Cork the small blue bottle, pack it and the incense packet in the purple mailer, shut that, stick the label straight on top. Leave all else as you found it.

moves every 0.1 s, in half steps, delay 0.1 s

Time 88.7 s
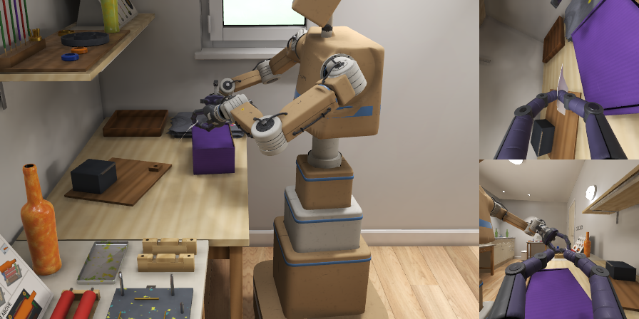C524 R470656749499474403400500501014t500484646i500515647e528640818 L462661704440547565563578501000t500504646i500492646e520636604

R474490503523472510500 L547474588509502495500
R475492497529474510500 L549476571517494502500t500489495i500520490
R477494490532478511500 L543478550523488507500
R476496486536484510500 L540488534526484510500e526550523
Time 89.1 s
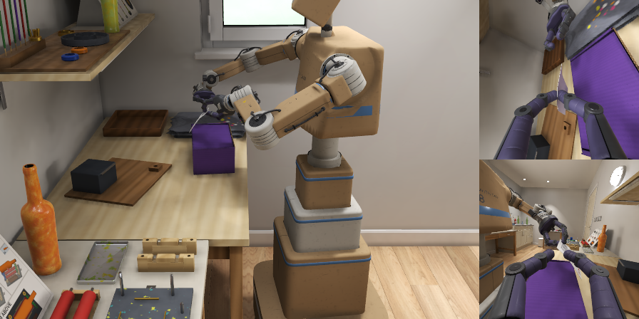C524 R465656750518493402402495482014t500484646i500515647e511625811 L471656720438540568562577511000t500504646i500492646e520640615

R478498485536488510500 L532502521523482510500e526544520
R478500485536490510500 L520518509516486508500e520532515
R477500480537490508500 L508526501
R477502480537492508500 L502518496
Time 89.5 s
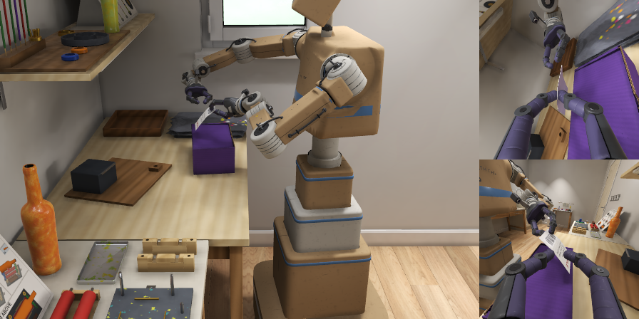C524 R460657748525516405404494474014t500484646i500515647e505617806 L475658723431530566558578525000t500504646i500492646e523646618

R477500480536492510500 L502506496
R478500482536492510500
R479500481535492508500
R482500484532494508500
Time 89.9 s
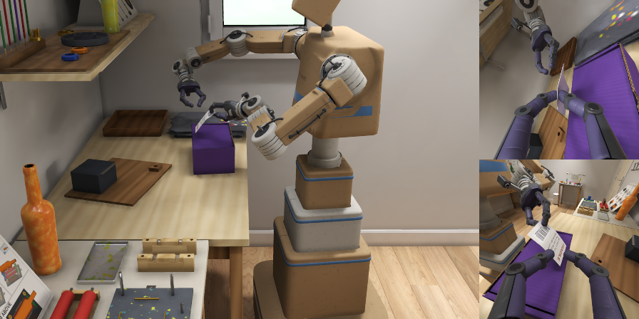C524 R454658744529541414406496467014t500484646i500515647e500607798 L475660723430529566557578526000t500504646i500492646e524648618

R486498486525496508500
R495498491514498504500
R502498496
hold
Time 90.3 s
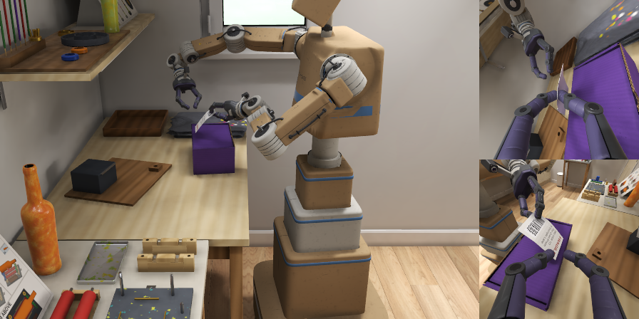C524 R451659742529554421407497463014t500484646i500515647e497602791 L475660723430529566557578526000t500504646i500492646e524648618

hold
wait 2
R508496497
R509496498
L505496496
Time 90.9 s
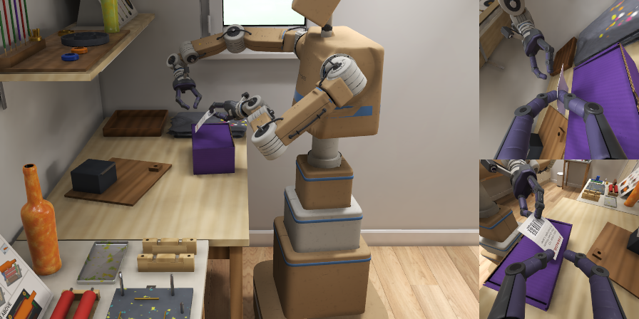C524 R452659742529554421407498463014t500484646i500515647e497601791 L475660723430529566557578526000t500504646i500492646e524648618

R506496498
L503498498
hold
L503502498
